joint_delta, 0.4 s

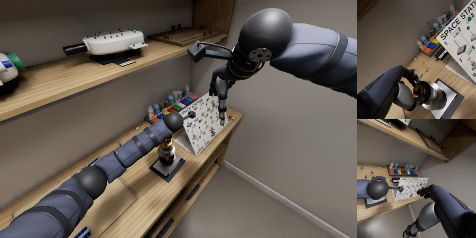R joints 106 42 -76 117 -104 97 -108, 493 -131 527, 0 0 -100, 100 0 0, 96, tips 15 -12 123, 21 106 124, 4 106 125, -13 107 122, -28 104 102. L joints 53 6 -58 78 10 -99 80, 623 42 231, 0 -1 -100, -85 -53 0, 30, tips 15 -24 124, 24 -70 125, 6 -67 125, -10 -40 66, -21 -39 59. Torso joints 875. Base. Head -2 41. Camera 135 -4 775, 76 -3 -65, -3 -100 0

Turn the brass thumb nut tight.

R500500500497500499498500 L502619481585666723184477t501480495i499509498m500508497r500500495l500500497 B500500500
